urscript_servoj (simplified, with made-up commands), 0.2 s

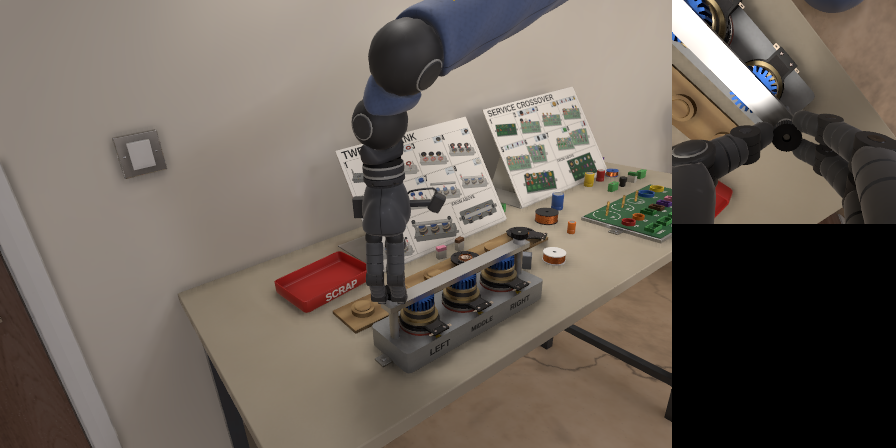R joints 124 3 -115 95 -64 32 58, 717 151 997, -1 0 -100, -56 83 1, 16, tips 0 -20 176, 15 17 177, -15 19 178. Torso joints 580. Base. Camera 296 594 1382, 71 -58 -40, -66 -74 -11
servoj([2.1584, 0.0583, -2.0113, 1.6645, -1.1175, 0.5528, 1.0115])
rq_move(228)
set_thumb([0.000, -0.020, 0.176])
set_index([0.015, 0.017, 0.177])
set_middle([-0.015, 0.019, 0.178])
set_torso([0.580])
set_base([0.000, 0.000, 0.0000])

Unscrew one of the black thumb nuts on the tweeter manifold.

servoj([2.1956, 0.0388, -2.0606, 1.6702, -1.0551, 0.5827, 0.6094])
rq_move(253)
set_thumb([0.000, 0.014, 0.158])
set_index([0.015, -0.007, 0.166])
set_middle([-0.015, -0.009, 0.166])
set_base([0.000, 0.000, 0.0004])
